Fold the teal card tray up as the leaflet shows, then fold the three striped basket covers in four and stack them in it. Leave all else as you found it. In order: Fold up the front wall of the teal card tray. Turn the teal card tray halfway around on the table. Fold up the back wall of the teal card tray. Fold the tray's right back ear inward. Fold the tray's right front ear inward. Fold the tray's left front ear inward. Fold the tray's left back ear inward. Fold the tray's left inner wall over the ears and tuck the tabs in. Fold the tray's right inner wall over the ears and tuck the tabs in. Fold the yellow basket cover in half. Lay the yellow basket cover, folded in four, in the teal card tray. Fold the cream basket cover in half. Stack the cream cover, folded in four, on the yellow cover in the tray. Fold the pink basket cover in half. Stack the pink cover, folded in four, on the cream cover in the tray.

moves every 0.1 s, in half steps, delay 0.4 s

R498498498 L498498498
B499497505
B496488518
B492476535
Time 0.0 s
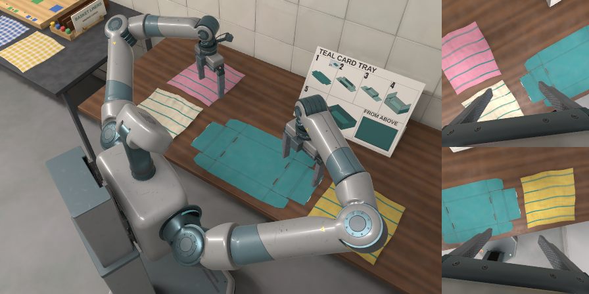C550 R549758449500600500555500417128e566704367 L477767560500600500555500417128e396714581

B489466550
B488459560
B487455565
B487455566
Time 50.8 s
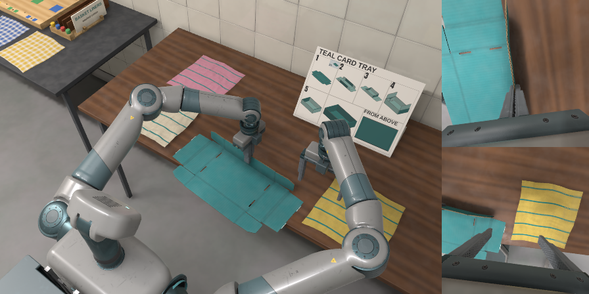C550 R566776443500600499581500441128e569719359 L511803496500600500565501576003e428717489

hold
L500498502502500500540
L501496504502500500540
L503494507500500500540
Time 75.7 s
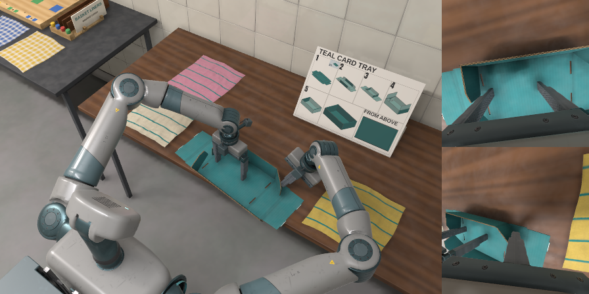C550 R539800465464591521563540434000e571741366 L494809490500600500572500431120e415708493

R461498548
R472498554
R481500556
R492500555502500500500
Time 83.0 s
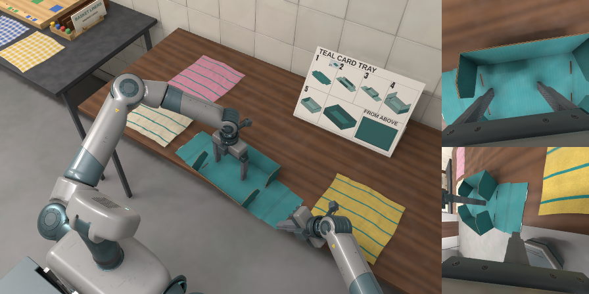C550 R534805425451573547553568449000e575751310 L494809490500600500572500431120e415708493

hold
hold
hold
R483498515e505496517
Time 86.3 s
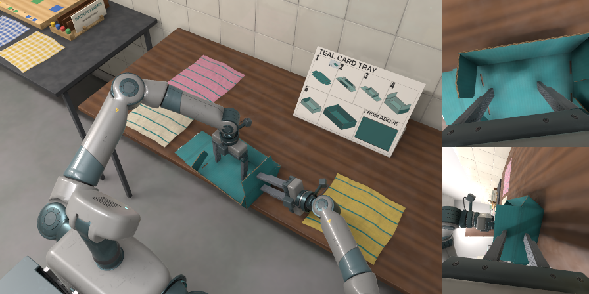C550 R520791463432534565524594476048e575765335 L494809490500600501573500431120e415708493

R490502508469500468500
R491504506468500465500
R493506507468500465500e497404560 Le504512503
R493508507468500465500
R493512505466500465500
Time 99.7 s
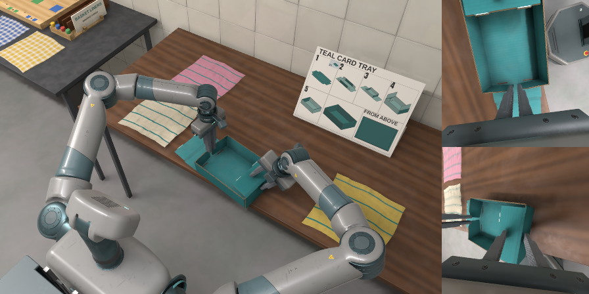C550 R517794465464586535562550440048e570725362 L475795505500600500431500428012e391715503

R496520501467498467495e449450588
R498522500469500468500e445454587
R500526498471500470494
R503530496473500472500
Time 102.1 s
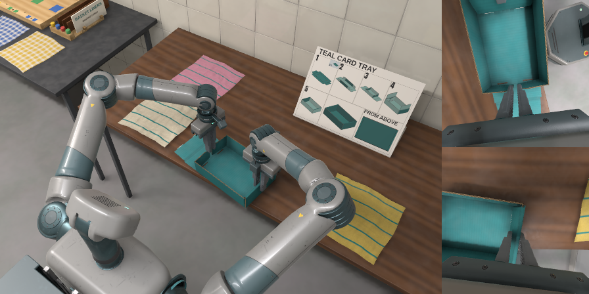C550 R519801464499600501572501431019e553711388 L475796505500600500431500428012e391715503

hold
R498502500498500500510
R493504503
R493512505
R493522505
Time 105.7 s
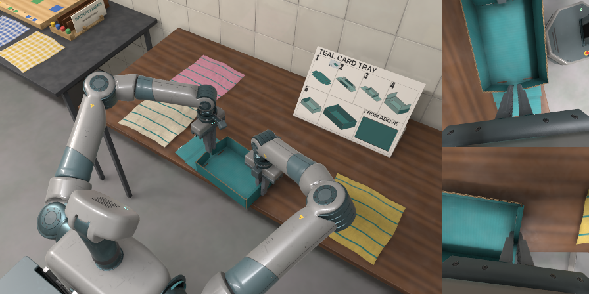C550 R521806462500600500572500431009e554714388 L475796505500600501431501428012e391715503

R500498502500498500500 L488456498493490493500e474484499
R502498502500496500500 L481474492491480494500e469492502
R503498505500490500500 L476490487491474494500e464502506
R507498507500486500500 L474494485491470494500e464502506
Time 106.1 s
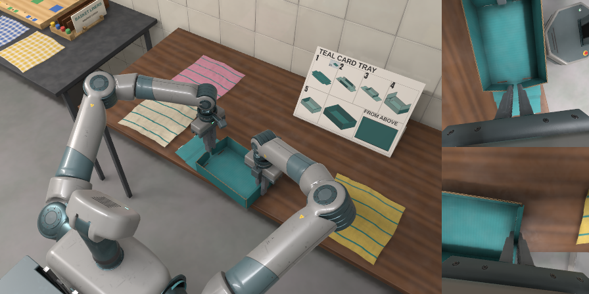C550 R521806462500600500572500431009e554714388 L475794505500600500431500428014e391714503

R508498512500482500500 L474496485491468494500
R512498514500480500500 L472496485489466494500
R512498514500478500500 L472496487489466494500
R511500516500478500500 L470496486489464494500
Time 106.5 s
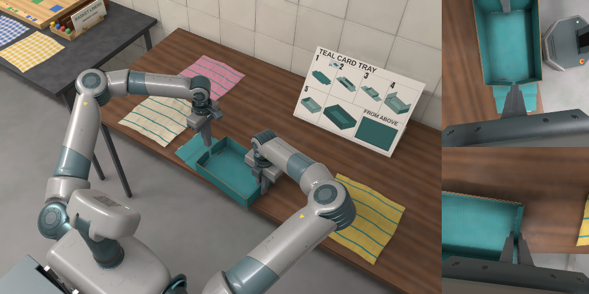C550 R521806463500600500574500432009e554714388 L472788505504600495438499422000e385712503

R509498516500480498500 L470496486489464494500
R508498514500482498500 L468498486487462493500
R506500509500486500500 L468498488487460493500e447506500
L467498490487460493500e445502498
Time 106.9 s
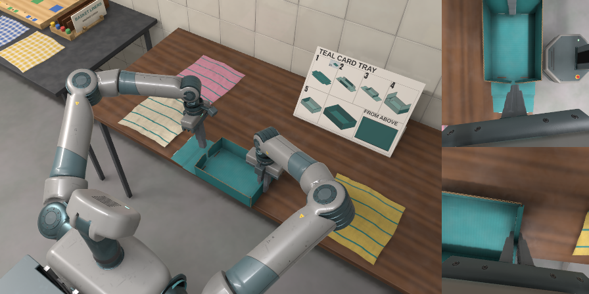C550 R523806465499600500580500440009e554716389 L469788503509599491452497412000e377712504

R502502500500496500500 L468496488487460493500
L467496490487458493500
L465498489485456493500
L465498491485456493500
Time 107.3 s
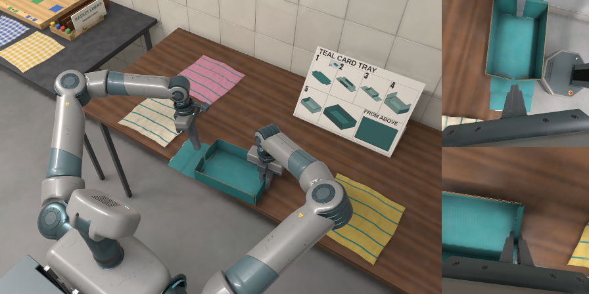C550 R525806468500600500587500450009e554717391 L463788501515598487472492404000e367713504

L467498492483458493500
L467498492481460494500
R500500498 L467500492478460496500
L465504491474462497500e447520492
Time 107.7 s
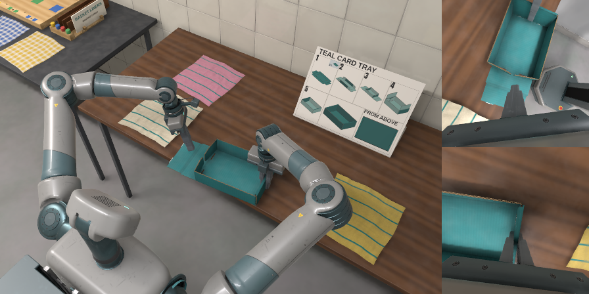C550 R525806468500600500588500452009e554717391 L457787499524596484500484401000e356714503

L467508494474462497500
L466510496472462495500
L468514496474464495500
L468518496474464497500
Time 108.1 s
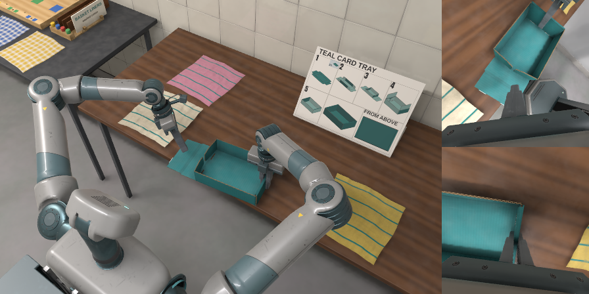C550 R525806468500600500588500452009e554717391 L452787498531593482521474406000e345717502

L468520498474464497500
L467522500474464497500
L467524500474466497500
L469526500476466496500
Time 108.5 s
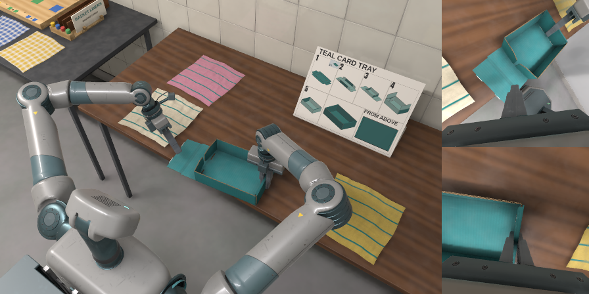C550 R525806468500600500588500452009e554717391 L445789497540588475543458420000e335722500

L469528502476468496500e453530481
L469530502478468496500
L467534504479474494500
L467540504483482493500
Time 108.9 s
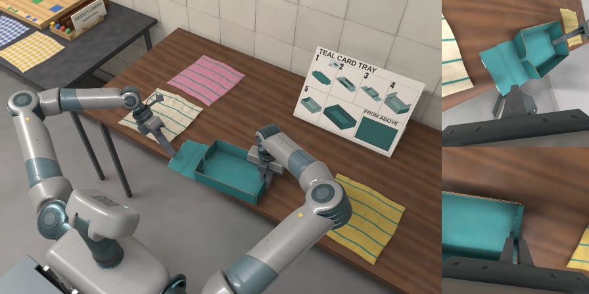C550 R525806468500600500588500452009e554717391 L440794497547583470557446439000e326728497

L469548504486490489500
L477558504490496488500
L487564502494498491500
L496562497
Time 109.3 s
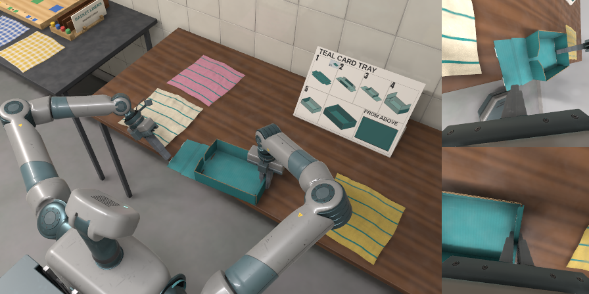C550 R525806468500600500588500452009e554717391 L434799498555577469565437458000e317734493

L501542496
hold
hold
hold
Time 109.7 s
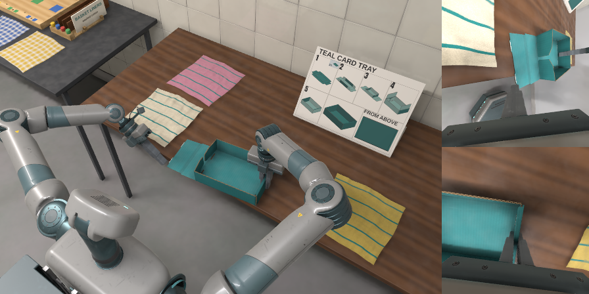C550 R525806468500600500588500452009e554717391 L430809499562571466562430466000e311741491

hold
hold
hold
L505498497
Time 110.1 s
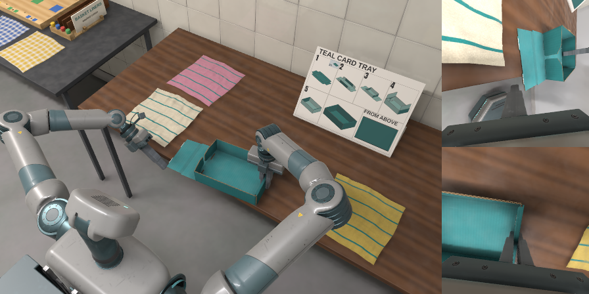C550 R525807468500600500588500453009e554717391 L430814499562570466562429467000e312743491

hold
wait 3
R496496501500500500517
R491494504
hold
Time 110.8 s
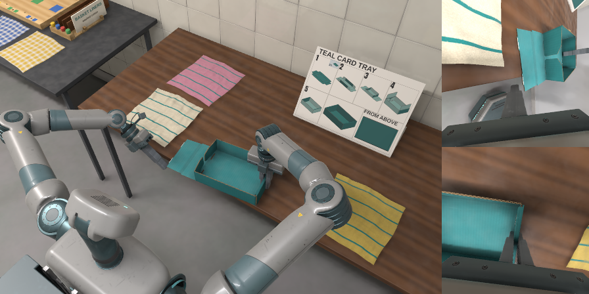C550 R525807468500600500588500452009e554717391 L430814499562571466562429466000e312743492

hold
hold
hold
hold
hold
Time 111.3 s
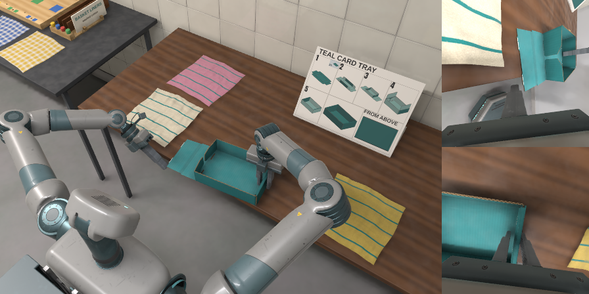C550 R524806469500600500588500453026e553717392 L430815499562571466562429466000e312743492

hold
hold
R501498496
hold
hold
R501498496
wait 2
R503472496e494484499
R503444496
R502422498
R498420498
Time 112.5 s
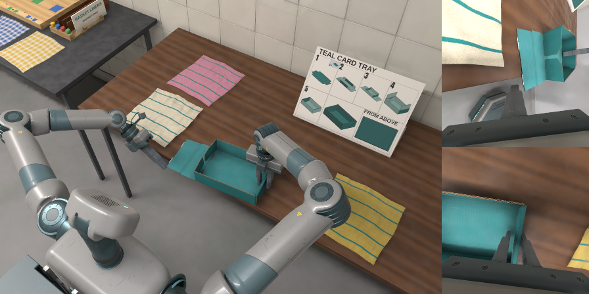C550 R524806469500600500588500453026e553717392 L430814499562571466562429466000e312743492

R492442500
R485464505
R480488508
R484500507
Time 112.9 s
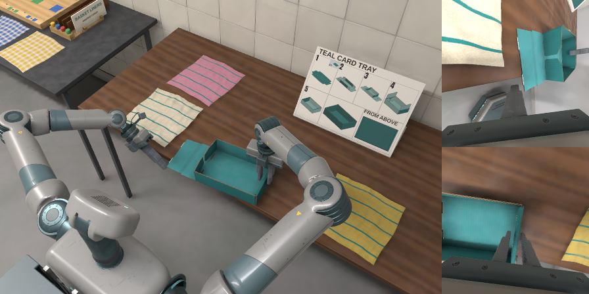C550 R524797469500600500588500452026e553713390 L430814499562571466562429466000e312743492

R489510504
R496514499
R498518498
R500518498
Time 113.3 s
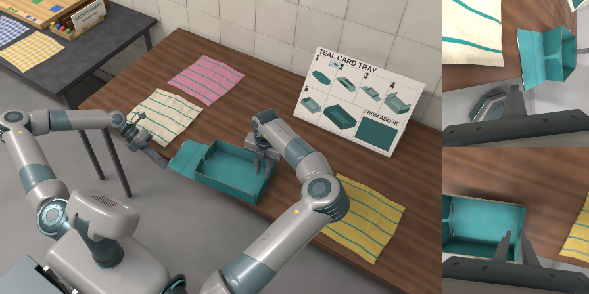C550 R522791470500600500588500453026e551709391 L430814499562571466562429466000e312743492

R500516498
hold
hold
hold
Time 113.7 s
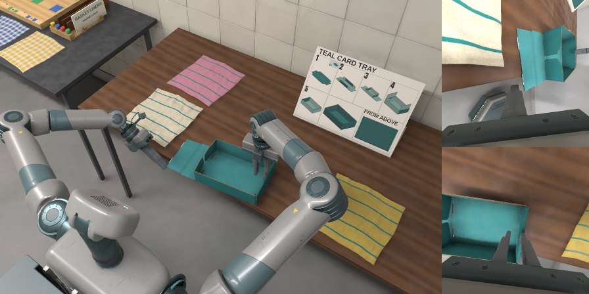C550 R521793471500600500588500452026e550710392 L430814499562571466562429466000e312743492

hold
R501498496e498496500
R498486500
R482486509
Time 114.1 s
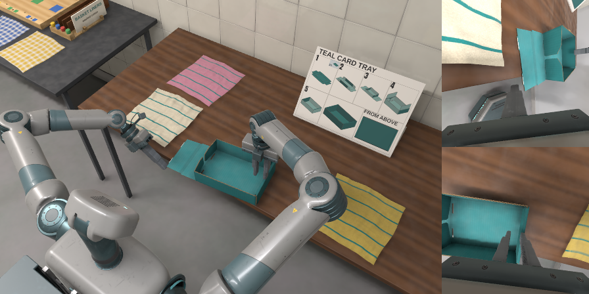C550 R520793471500600500588499452026e550711392 L430814499562571466562429466000e312743492

R466492520502500500538
R454514526
R458538529
R472560519
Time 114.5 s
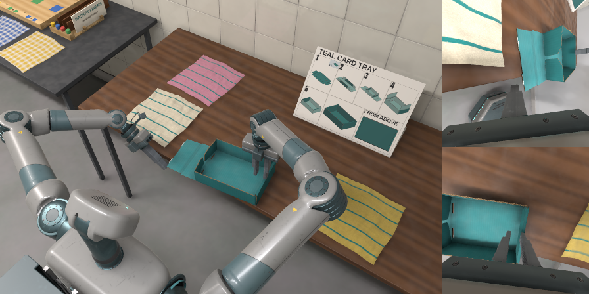C550 R521793471500600499588500452026e550710392 L430815499562571466562429467000e312743492

R484580509e495542528
R489594506e505550519 Le506494503
R495596503e514554511
R502542500e512528500 L502494498
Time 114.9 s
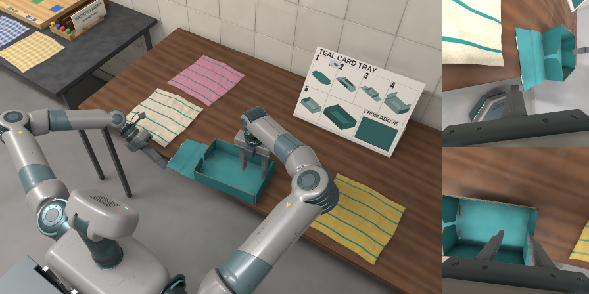C550 R514794475501600500588499452065e546710397 L430814499562571466562429466000e312743492

R499518494
R499514494502500502500
R499514496
R501516496
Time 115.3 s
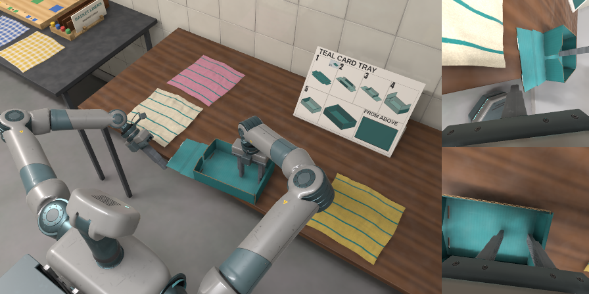C550 R512807477501600499588498453064e545717402 L430815500562571466562429467000e313743492

hold
hold
L518498489
L532496482
L534484482
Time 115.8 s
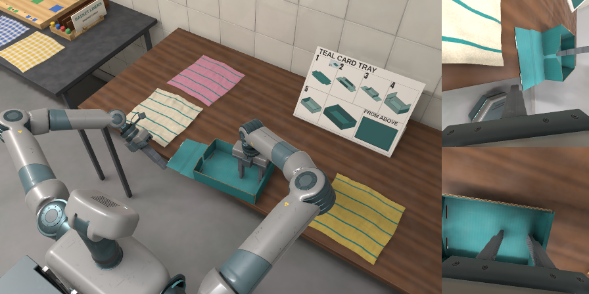C550 R512809477500600500588500452064e546718401 L430814499562571466562429466000e313742492

L523470488
L520452490
L520444490
R498516498 L529434485499500496500
L536430482497500493500
